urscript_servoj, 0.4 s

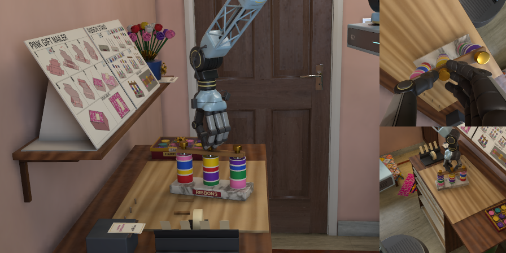R joints -41 73 -51 107 -98 -49 -4, 678 21 193, 0 0 -100, -59 80 0, 24, tips 0 -21 175, 30 16 177, 0 26 179, -30 17 177. Torso joints 860. Camera 799 1703 680, -3 -97 -25, -100 5 -4
servoj([-0.7077, 1.2730, -0.8892, 1.8627, -1.7085, -0.8479, -0.0644])
rq_move(215)
set_thumb([0.000, -0.021, 0.175])
set_index([0.030, 0.016, 0.177])
set_middle([0.000, 0.026, 0.179])
set_ring([-0.030, 0.017, 0.177])
set_torso([0.860])

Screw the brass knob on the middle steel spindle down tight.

servoj([-0.7293, 1.2990, -0.9225, 1.8642, -1.6888, -0.8833, 0.6051])
rq_move(240)
set_thumb([0.000, -0.016, 0.173])
set_index([0.030, 0.016, 0.176])
set_middle([0.000, 0.018, 0.176])
set_ring([-0.030, 0.018, 0.177])
